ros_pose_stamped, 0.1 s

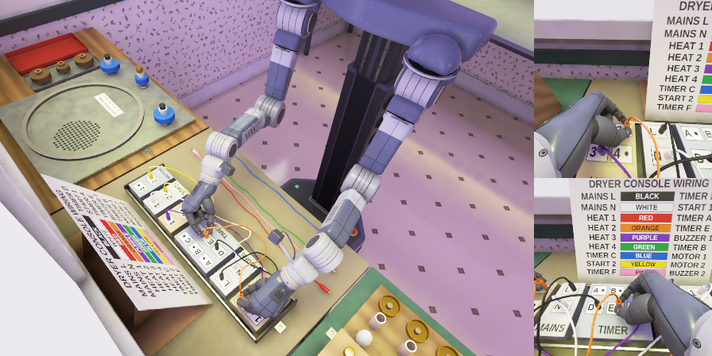R 624 11 71, 16 56 -81, 96 -28 0, 0, tips 16 38 124, 16 58 126, 7 45 63, -10 43 56, -22 41 51. L 669 217 72, 19 -55 -81, -94 -33 0, 0, tips 16 -38 124, 16 -59 126, 7 -45 63, -10 -43 56, -22 -42 51. Base. Camera 883 437 920, -47 -41 -78, -71 70 7
right_pose: {position: {x: 0.6243, y: 0.0107, z: 0.0711}, orientation: {x: -0.760, y: -0.572, z: -0.246, w: 0.186}}
right_gripper: {position: 0.0000}
right_thumb: {thumb_x: 0.0160, thumb_y: 0.0379, thumb_z: 0.1244}
right_index: {index_x: 0.0157, index_y: 0.0580, index_z: 0.1258}
right_middle: {middle_x: 0.0069, middle_y: 0.0451, middle_z: 0.0626}
right_ring: {ring_x: -0.0099, ring_y: 0.0427, ring_z: 0.0564}
right_little: {little_x: -0.0219, little_y: 0.0414, little_z: 0.0511}
left_pose: {position: {x: 0.6693, y: 0.2167, z: 0.0722}, orientation: {x: 0.777, y: -0.549, z: 0.250, w: 0.178}}
left_gripper: {position: 0.0000}
left_thumb: {thumb_x: 0.0159, thumb_y: -0.0382, thumb_z: 0.1243}
left_index: {index_x: 0.0164, index_y: -0.0585, index_z: 0.1264}
left_middle: {middle_x: 0.0069, middle_y: -0.0454, middle_z: 0.0629}
left_ring: {ring_x: -0.0100, ring_y: -0.0427, ring_z: 0.0562}
left_little: {little_x: -0.0218, little_y: -0.0417, little_z: 0.0508}
base: {forward: 0.0000, left: 0.0000, turn_left: 0.000}

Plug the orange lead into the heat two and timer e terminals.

right_pose: {position: {x: 0.6243, y: 0.0114, z: 0.0678}, orientation: {x: -0.761, y: -0.573, z: -0.240, w: 0.187}}
right_thumb: {thumb_x: 0.0155, thumb_y: 0.0374, thumb_z: 0.1229}
right_index: {index_x: 0.0162, index_y: 0.0570, index_z: 0.1243}
right_middle: {middle_x: 0.0064, middle_y: 0.0446, middle_z: 0.0667}
right_ring: {ring_x: -0.0099, ring_y: 0.0417, ring_z: 0.0615}
right_little: {little_x: -0.0214, little_y: 0.0404, little_z: 0.0536}
left_pose: {position: {x: 0.6694, y: 0.2152, z: 0.0697}, orientation: {x: 0.778, y: -0.550, z: 0.246, w: 0.180}}
left_thumb: {thumb_x: 0.0159, thumb_y: -0.0366, thumb_z: 0.1243}
left_index: {index_x: 0.0159, index_y: -0.0590, index_z: 0.1264}
left_middle: {middle_x: 0.0069, middle_y: -0.0454, middle_z: 0.0627}
left_ring: {ring_x: -0.0102, ring_y: -0.0430, ring_z: 0.0568}
left_little: {little_x: -0.0214, little_y: -0.0417, little_z: 0.0507}
